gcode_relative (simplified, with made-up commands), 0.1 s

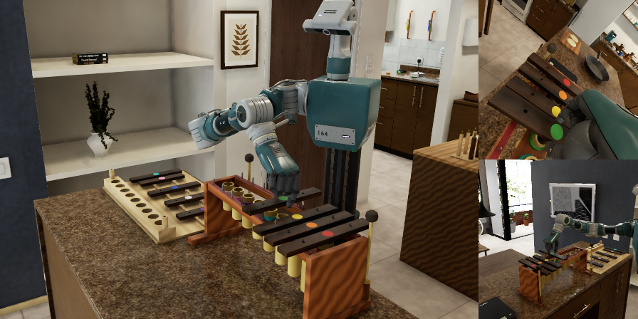R 575 42 224, 0 1 -100, 47 88 1, 15, tips 15 26 124, 15 67 125, 7 45 63, -10 43 56, -22 42 51. Base. Camera 1519 431 663, -83 -45 -32, -48 88 1

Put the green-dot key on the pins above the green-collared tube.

G91 G1 X-0.4 Y0.4 Z-1.4 A0.0 B0.1 C-0.3 S0.5
